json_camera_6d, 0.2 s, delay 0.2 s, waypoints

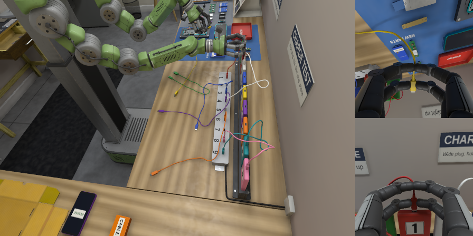R 311 -329 914, 97 5 -23, -18 79 -58, 0, tips 18 -6 130, 18 5 130, -18 12 130, -18 -12 129. L 165 -494 1145, 65 57 50, 42 -82 39, 0, tips 18 6 130, 18 -5 131, -18 -13 129, -18 11 130. Base. Camera 756, -14 -61 -78
{"right": {"position": [0.311, -0.329, 0.914], "rotation": [-0.155, -0.608, -0.779, -0.176, 0.793, -0.584], "gripper": 0.000, "thumb": [0.018, -0.006, 0.130], "index": [0.018, 0.005, 0.130], "middle": [-0.018, 0.012, 0.130], "ring": [-0.018, -0.012, 0.129]}, "left": {"position": [0.165, -0.494, 1.145], "rotation": [-0.631, 0.052, 0.774, 0.416, -0.820, 0.394], "gripper": 0.000, "thumb": [0.018, 0.006, 0.130], "index": [0.018, -0.005, 0.131], "middle": [-0.018, -0.013, 0.129], "ring": [-0.018, 0.011, 0.130]}, "base": [0.000, 0.000, 0.000]}

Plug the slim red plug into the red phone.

{"right": {"position": [0.312, -0.322, 0.922], "rotation": [-0.163, -0.607, -0.778, -0.177, 0.794, -0.582], "gripper": 0.000, "thumb": [0.018, 0.015, 0.112], "index": [0.018, -0.026, 0.101], "middle": [-0.018, -0.019, 0.104], "ring": [-0.018, 0.019, 0.103]}, "left": {"position": [0.164, -0.493, 1.145], "rotation": [-0.631, 0.051, 0.774, 0.416, -0.820, 0.394], "gripper": 0.000, "thumb": [0.018, -0.015, 0.111], "index": [0.018, 0.027, 0.099], "middle": [-0.018, 0.018, 0.104], "ring": [-0.018, -0.020, 0.103]}, "base": [0.000, -0.001, 0.000]}
